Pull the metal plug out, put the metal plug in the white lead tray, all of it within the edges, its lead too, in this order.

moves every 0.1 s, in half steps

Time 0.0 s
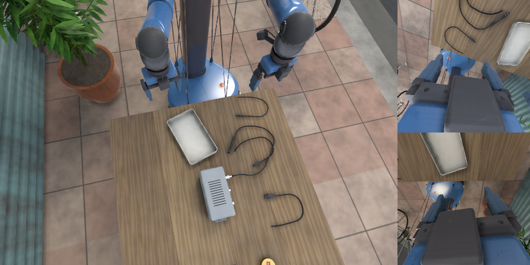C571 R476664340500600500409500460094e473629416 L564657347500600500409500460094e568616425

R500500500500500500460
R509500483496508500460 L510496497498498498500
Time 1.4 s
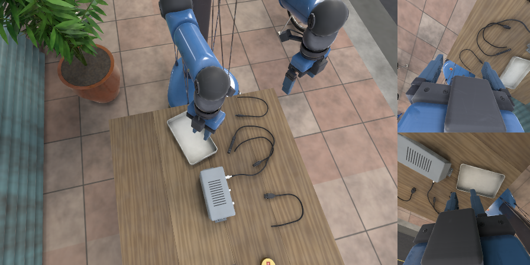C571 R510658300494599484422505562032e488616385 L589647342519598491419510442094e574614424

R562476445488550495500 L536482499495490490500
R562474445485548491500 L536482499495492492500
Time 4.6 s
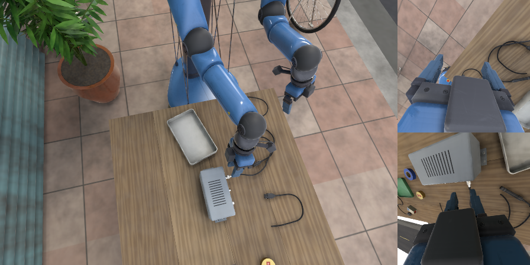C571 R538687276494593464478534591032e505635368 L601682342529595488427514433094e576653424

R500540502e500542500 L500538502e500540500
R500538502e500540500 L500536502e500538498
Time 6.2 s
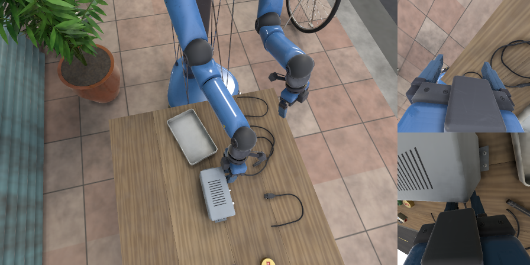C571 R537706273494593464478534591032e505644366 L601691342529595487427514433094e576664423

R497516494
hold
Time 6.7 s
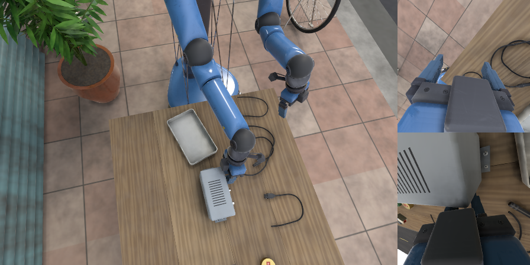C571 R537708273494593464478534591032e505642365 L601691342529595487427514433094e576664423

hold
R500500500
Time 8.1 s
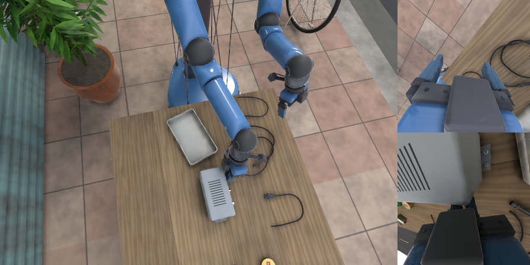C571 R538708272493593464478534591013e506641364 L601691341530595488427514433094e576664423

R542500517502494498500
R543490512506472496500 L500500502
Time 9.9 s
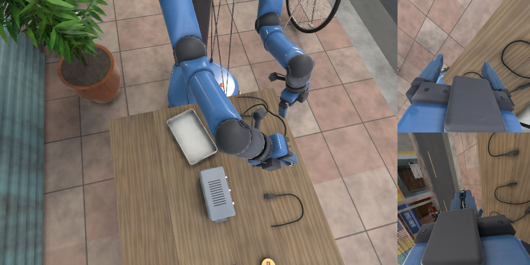C571 R570638277582557495443580483013e498628353 L601691342529595487427514433094e576664423

R495394535491468463500
R487392535489468463500
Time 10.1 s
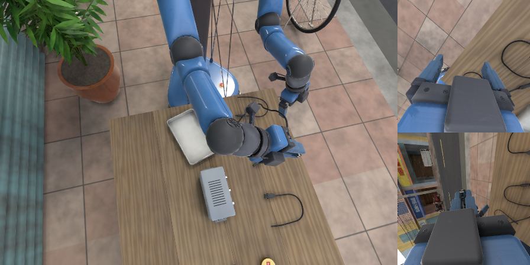C571 R569626281589545504457586473013e496627351 L601691342529595487427514433094e576664423

R483390536489470461500
R477388536488474459500
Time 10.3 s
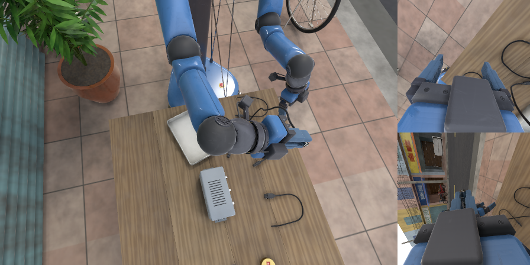C571 R567614285594532512474590465013e493625350 L601691342529595487427514433094e576664423

R475388534486476459500
R471394533484478459500
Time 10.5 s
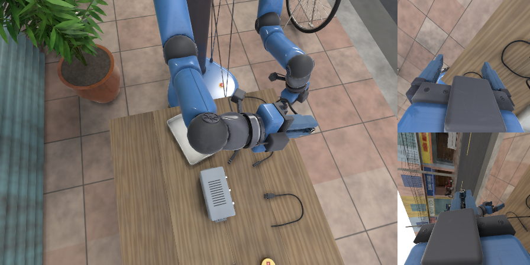C571 R564601289596518520492591458013e491623349 L601691342529595487427514433094e576664423

R471404531486480459500
R470416527487482461500
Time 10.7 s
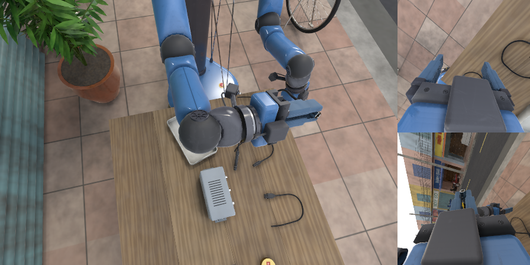C571 R561590292596504527509588453013e490622348 L601691342529595487427514433094e576664423

R472426520487486461500
R475436516489488461500
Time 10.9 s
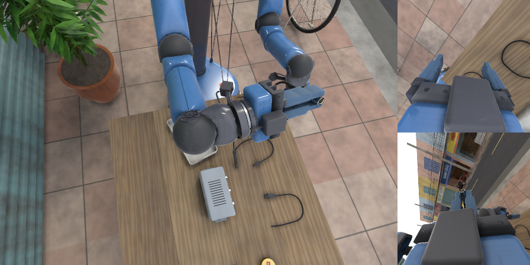C571 R558582295594492532524583449013e489621347 L601691342529595487427514433094e576664423

R475442512491492463500
R471444509493494464500
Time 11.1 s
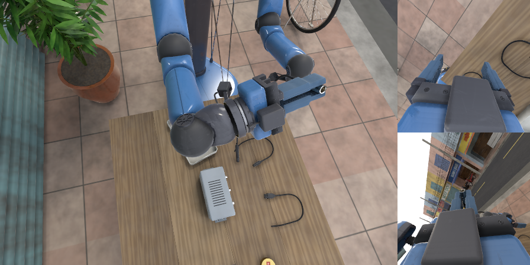C571 R555576296591480536537576447013e488620347 L601691342529595487427514433094e576664423

R462448507495494464500
R446450505497494464500
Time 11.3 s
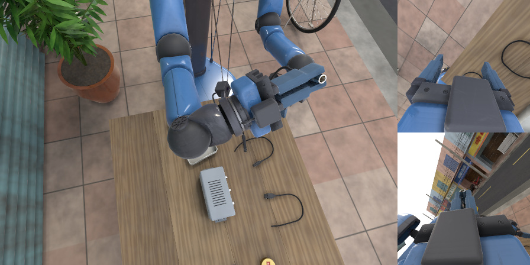C571 R551570297587469538549569446013e487620346 L602691342529595487427514433094e576664423

R430456504499494464500
R422466505499492466500
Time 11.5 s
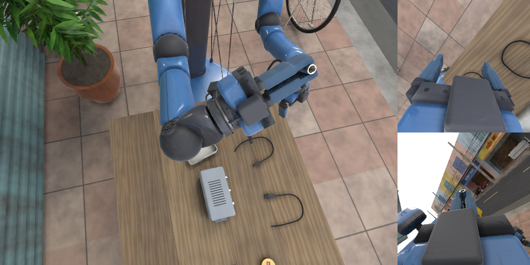C571 R543565297581457540559561447013e485621346 L602691342529595487427514433094e576664423

R420474505497492468500
R420484505497494470500
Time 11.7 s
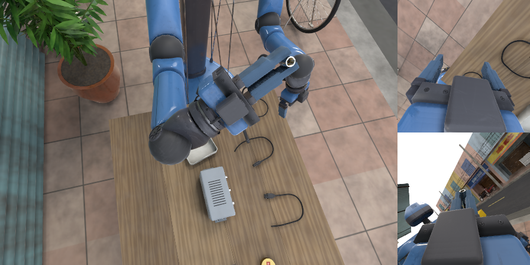C571 R534562298574448543567553448013e482621346 L601691342529595487427514433094e576664423

R422492505497494470500
R422496505498494472500
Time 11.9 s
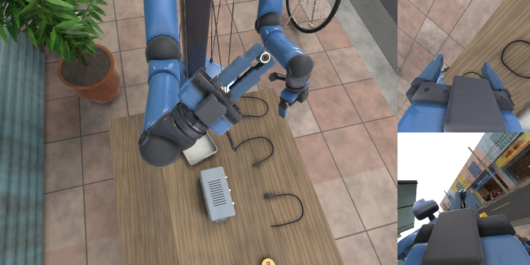C571 R525561298567441545574545449013e480623347 L601691342529595487427514433094e576664423

R422498505496496474500
R422500505496498474500
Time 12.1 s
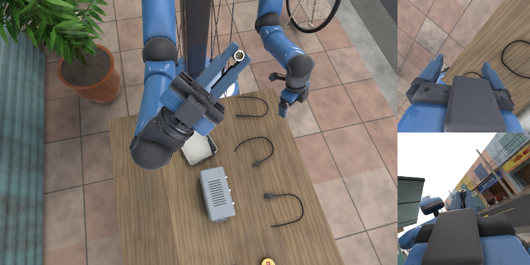C571 R517561298560435547578536450013e477624347 L602691342529595487427514433094e576664423

R422500505498498476500
R424504502498498478500
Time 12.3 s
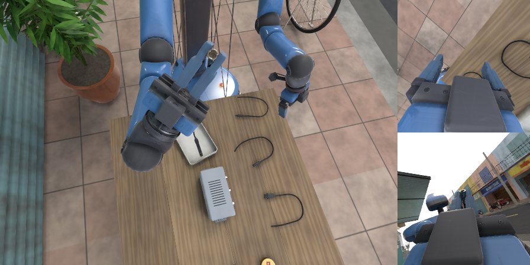C571 R508561299554430548582528450013e474625347 L601691342529595487427514433094e576664423

R432506504498498480500
R450506504499498484500
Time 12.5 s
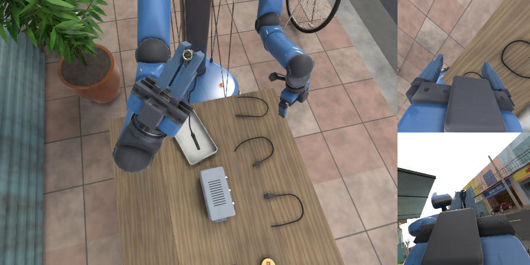C571 R500562299548427548584522450013e472626348 L601691342529595487427514433094e576664423

R468506503497500490500
R484504501
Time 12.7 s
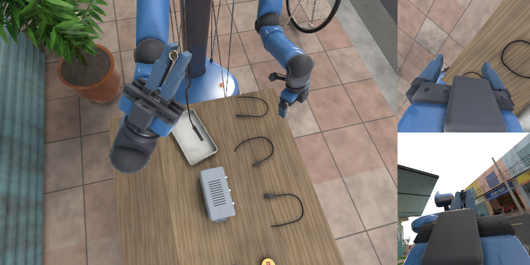C571 R496563299545425549585518450013e471626348 L601691342529595487427514433094e576664423

R496500502500500498500
hold
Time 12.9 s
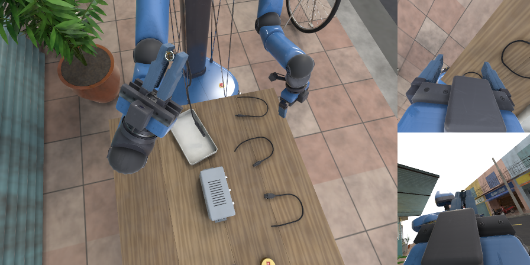C571 R495563299544425549585517450013e471626348 L601691342529595487427514433094e576664423

hold
hold
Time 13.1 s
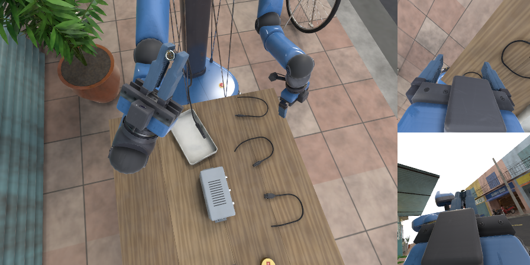C571 R496563299544425549585517450013e471627348 L601691342529595487427514433094e576664423

R500500500
hold
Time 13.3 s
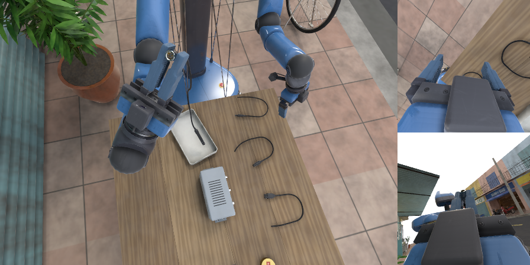C571 R496563299544425549585517450013e471627348 L601691342529595487427514433094e576664423

hold
hold
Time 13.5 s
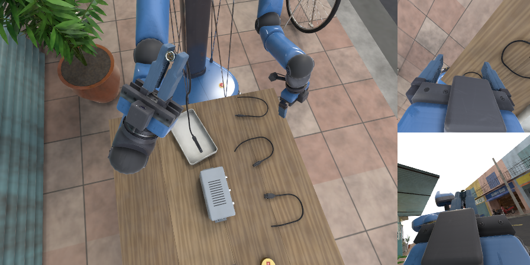C571 R496563299544425549585517450013e471626348 L601691342529595487427514433094e576664423

hold
hold
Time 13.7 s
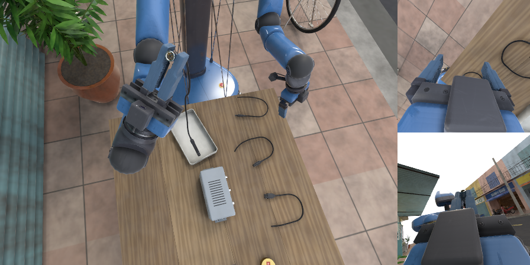C571 R496563299544425549585517450013e471626348 L601691342529595487427514433094e576664423

hold
hold
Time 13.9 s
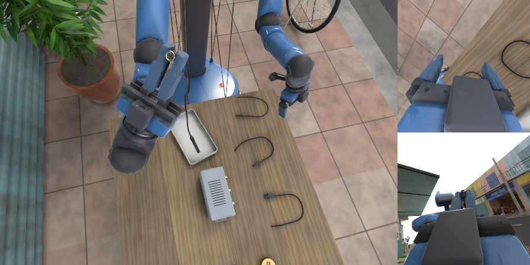C571 R496563299544425549585517450013e471626348 L601691342529595487427514433094e576664423

hold
hold
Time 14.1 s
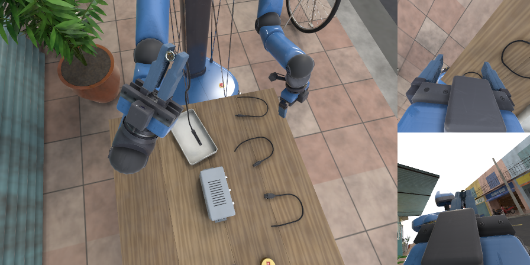C571 R496563299544425549585517450013e471626348 L601691342529595487427514433094e576664423

hold
hold
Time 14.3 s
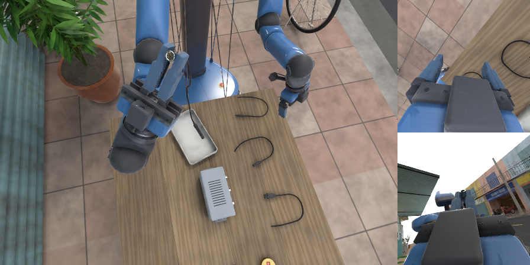C571 R496563299544425549585517450013e471626348 L601691342529595487427514433094e576664423

hold
hold
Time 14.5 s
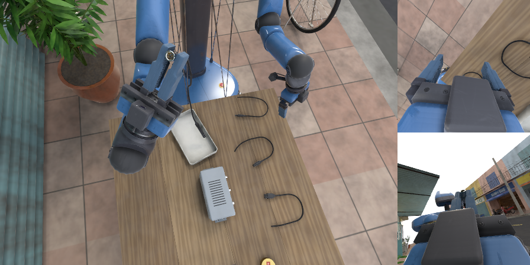C571 R496563299544425549585517450013e471626348 L601691342529595487427514433094e576664423

hold
hold
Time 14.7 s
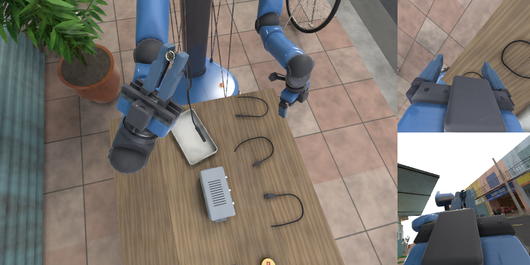C571 R496563299544425549585517450013e471626348 L601691342529595487427514433094e576664423

hold
hold
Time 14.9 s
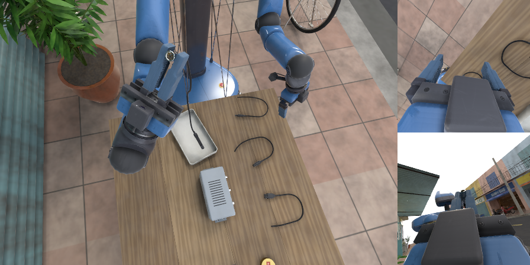C571 R496563299544425549585517450013e471626348 L601691342529595487427514433094e576664423

hold
hold
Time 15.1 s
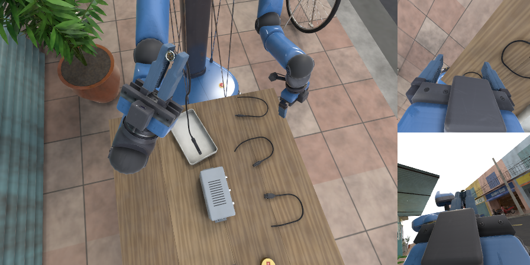C571 R496563299544425549585517450013e471626348 L601691342529595487427514433094e576664423

hold
hold
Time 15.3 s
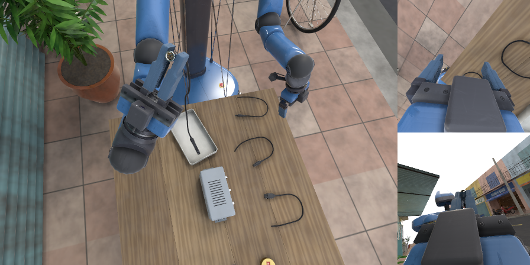C571 R496563299544425549585517450013e471626348 L601691342529595487427514433094e576664423

hold
hold
